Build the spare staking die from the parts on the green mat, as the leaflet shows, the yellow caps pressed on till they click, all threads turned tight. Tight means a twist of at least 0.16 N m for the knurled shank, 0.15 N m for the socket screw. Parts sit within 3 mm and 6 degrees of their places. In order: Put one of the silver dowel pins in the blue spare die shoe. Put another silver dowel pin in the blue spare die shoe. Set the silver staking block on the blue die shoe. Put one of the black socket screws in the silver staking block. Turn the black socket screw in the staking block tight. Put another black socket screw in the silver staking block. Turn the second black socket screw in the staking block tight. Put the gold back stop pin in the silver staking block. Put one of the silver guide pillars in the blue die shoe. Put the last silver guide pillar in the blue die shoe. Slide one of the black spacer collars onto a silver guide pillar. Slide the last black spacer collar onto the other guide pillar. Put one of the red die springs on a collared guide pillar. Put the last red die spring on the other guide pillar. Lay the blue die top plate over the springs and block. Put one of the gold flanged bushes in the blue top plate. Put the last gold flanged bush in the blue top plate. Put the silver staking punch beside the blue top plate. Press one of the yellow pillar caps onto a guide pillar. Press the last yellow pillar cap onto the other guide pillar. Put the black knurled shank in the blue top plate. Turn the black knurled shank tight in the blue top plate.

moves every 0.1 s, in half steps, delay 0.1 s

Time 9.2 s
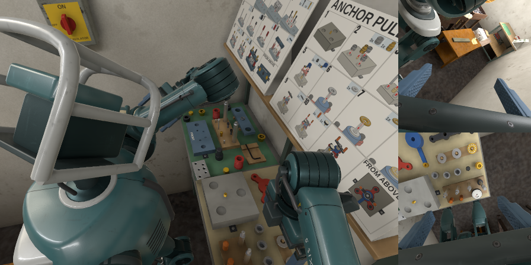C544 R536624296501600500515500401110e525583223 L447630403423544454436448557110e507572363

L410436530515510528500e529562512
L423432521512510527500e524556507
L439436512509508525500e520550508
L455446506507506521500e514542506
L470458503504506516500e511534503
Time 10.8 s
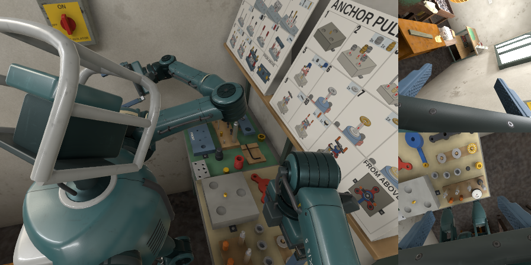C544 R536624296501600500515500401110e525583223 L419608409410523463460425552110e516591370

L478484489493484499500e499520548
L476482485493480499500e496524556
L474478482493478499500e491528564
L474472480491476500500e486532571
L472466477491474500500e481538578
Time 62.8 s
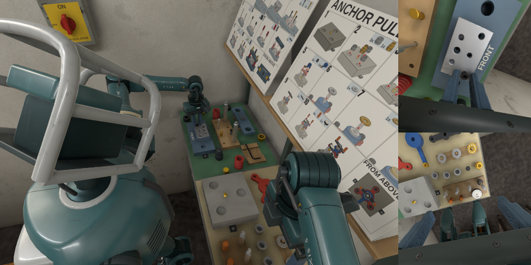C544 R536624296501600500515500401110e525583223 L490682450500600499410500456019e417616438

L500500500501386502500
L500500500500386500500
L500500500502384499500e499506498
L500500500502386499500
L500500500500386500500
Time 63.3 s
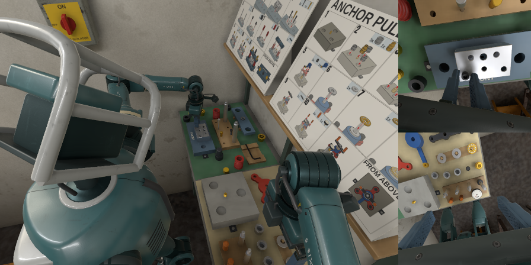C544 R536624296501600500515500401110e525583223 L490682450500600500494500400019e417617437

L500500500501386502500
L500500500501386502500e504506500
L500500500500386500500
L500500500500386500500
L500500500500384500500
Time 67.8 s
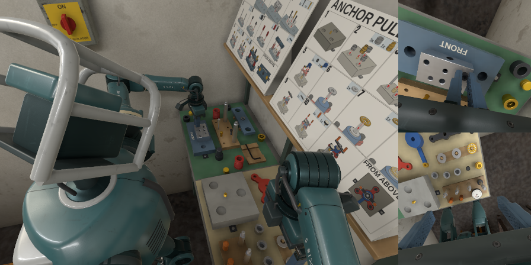C544 R536624296501600500515500401110e525583223 L490682449500600500468500595011e418616438

hold
hold
hold
L500500500500472500500e499510498
L500500500500426500500
L500500500500396500500
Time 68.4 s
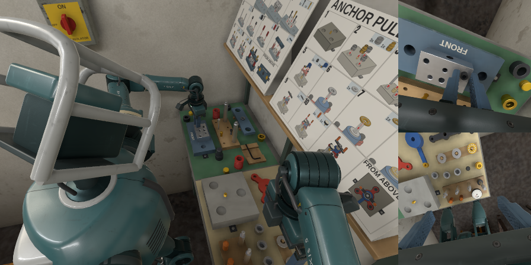C544 R536624296501600500515500401110e525583223 L490682450500600500461500592019e418616438

L500500500500386500500
L500500500500386500500
L500500500501386502500e502506499
L500500500501386502500
L500500500500386500500
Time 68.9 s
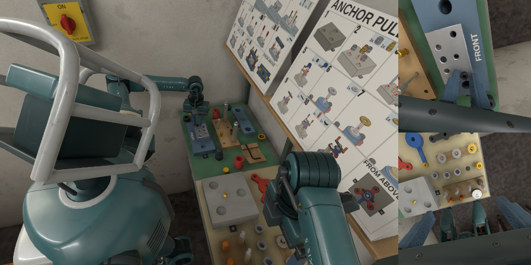C544 R536624296501600500515500401110e525582223 L490682450500600500401500517019e418617438

L499500498500384500500
L500500500500386500500
L500500500500386500500e502506499
L500500500501386502500
L500500500503386501500
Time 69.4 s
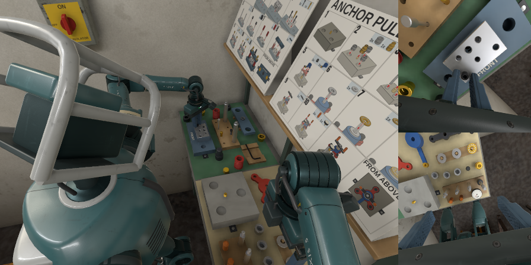C544 R536624296501600500515500401110e525582223 L490682450500600499436499423019e417617438

L500500500501386502500
L500500500500386500500e497502499
L500500500500386500500
L500500500502386499500
L500500500502386499500e502504499
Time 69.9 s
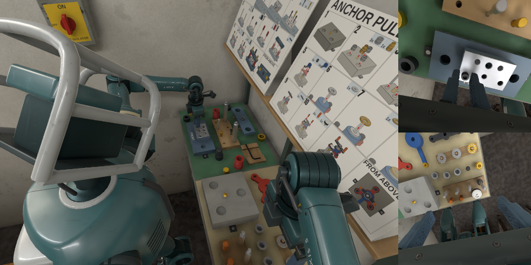C544 R536624296501600500515500401110e525583223 L490682450500600499525499403019e418617438

L500500500501386502500
L500500500500386500500
L500500500500386500500e502506499
L500500500500384500500
L500500500500386500500
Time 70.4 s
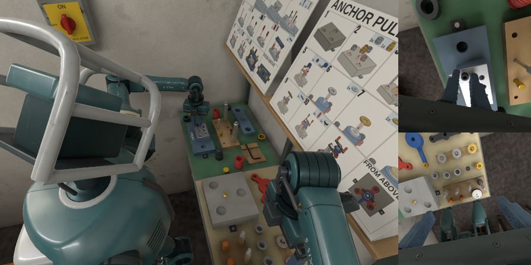C544 R536624296501600500515500401110e525583223 L490682450500600500599500483019e417617437

L500500500501386502500
L500498500500400500500
L500500500500424500481e502508499
L500500500500452500500
L500500500
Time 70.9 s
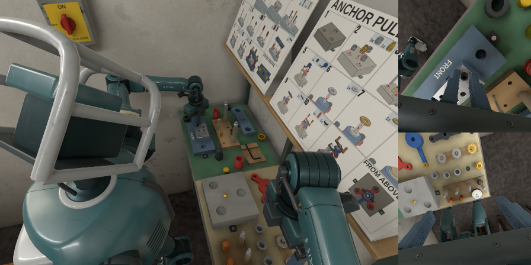C544 R536624296501600500515500401110e525583223 L490682450500600500573500569014e417617437

L500500500500496500500
hold
L500500500500530500500
L500500500500574500500
L500500500500604500500
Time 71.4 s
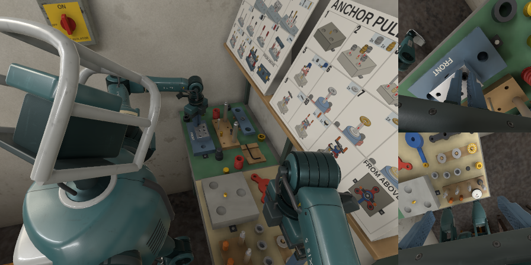C544 R536624296501600500515500401110e525583223 L490682449500600500572500570011e417618437

L500500500500612500500
L500500500500614500500e497502499
L500500500500614500500
L500500500498614501500
L500500500498614501500
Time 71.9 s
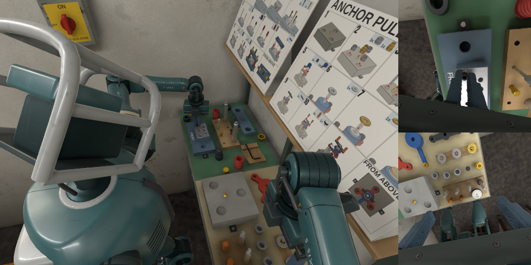C544 R536624296500600500515500401110e525583223 L490682450500600500597500477011e417617437

L500500500499614498500e499504498
L498500501499614498500
L498500501500614500500
L498500501500614500500
L498500501500614500500e502506499
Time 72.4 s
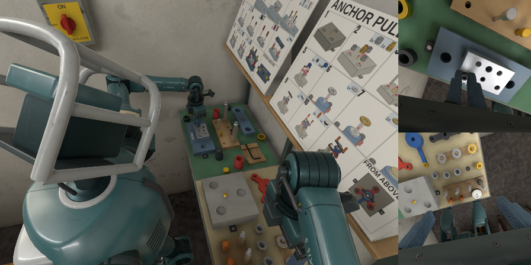C544 R536624296501600500515500401110e525583223 L491682449500600500529500404011e418617438

L498500501500614500500
L498500501500614500500
L498500501500614500500
L499500503500614500500
L499500503500616500500e500500500
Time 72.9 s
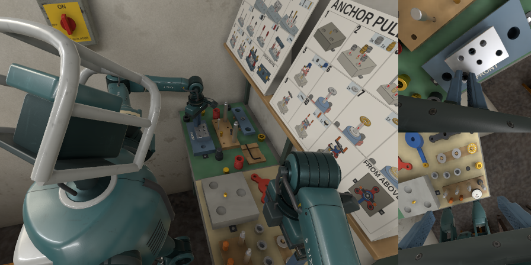C544 R536624296501600500515500401110e525583223 L491682449500600500432500427011e417616438

L499500503500616500500
L499500503500614500500
L499500503500612500500e502502499
L499500503500614500500
L499500503500614500500
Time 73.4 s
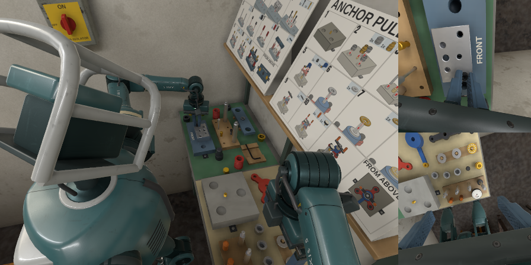C544 R536624296501600500515500401110e525583223 L490682449500600500403500523011e418616438

L501500502500614500500
L501500502500600500500e502506499
L501500502499578498500
L501500502499548498500
hold
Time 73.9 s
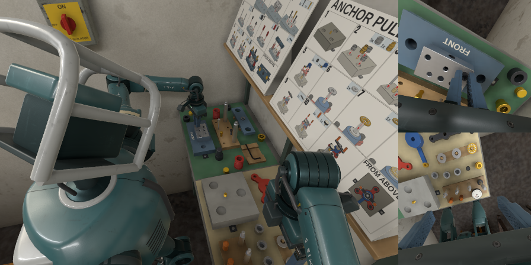C544 R536624296501600500515500401110e525583223 L490682449500600499460501592011e418617438

L501500502502504499500
hold
L501500502500500500510
L501500502500500500508
hold
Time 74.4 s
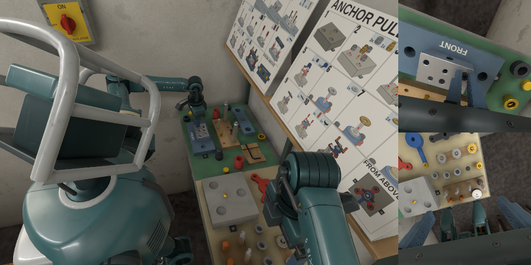C544 R536624296501600500515500401110e525583223 L490682449500600500468501595015e417617438

hold
hold
L500500500500470500500
L500500500500426500500
L500500500500396500500
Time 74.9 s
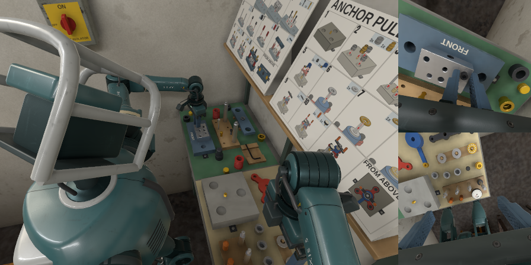C544 R536624296501600500515500401110e525583223 L490682450500600500461500592019e417617438

L500500500501386502500
L500500500501386502500e502506499
L500500500500386500500
L500500500500386500500
L499502498500386500500
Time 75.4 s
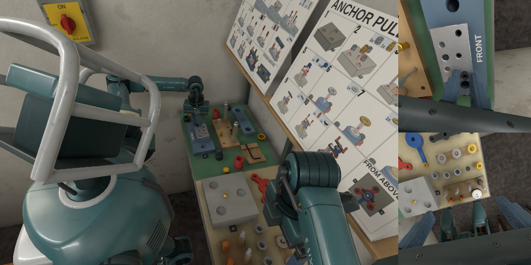C544 R536624296501600500515500401110e525582223 L490682450500600500400500506019e418617438

L502500499500386500500
L500500500500386500500e502506499
L501500502501384502500
L500500500501386502500
L499500498500388500500
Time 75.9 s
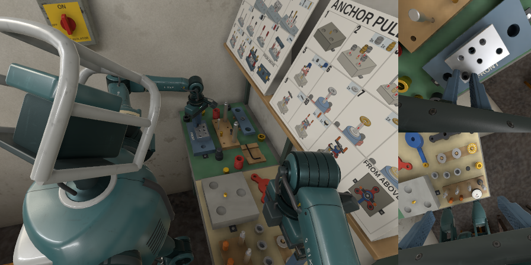C544 R536624296501600500515500401110e525583223 L490682450500600499445499417019e418617438

L500500500502386499500e499508498
L498500501503386501500
L500500500500384500500
L500500500500386500500
L500500500500386500500
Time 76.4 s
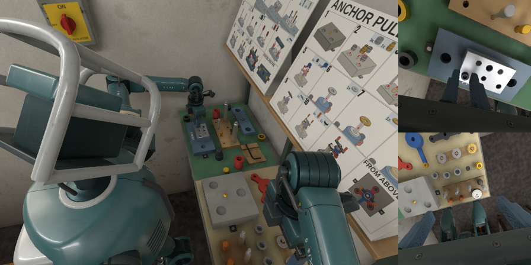C544 R536624296501600500515500401110e525583223 L490683449500600500545499411019e417617437

L502498499500386500500e502506499
L500500500500386500500
L501500502501386502500
L498500501501386502500
L500500500500386500500e502506499
